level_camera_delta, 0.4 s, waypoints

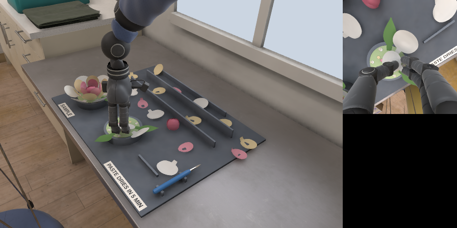R -137 564 695, 0 100 -3, -5 -3 -100, 4, tips 0 -14 177, 15 11 179, -15 15 179. Base. Camera 634, 2 60 80, 100 -3 0

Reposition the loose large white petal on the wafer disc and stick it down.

R500494500500501501521t500488499i500514499m500510499 B500500501
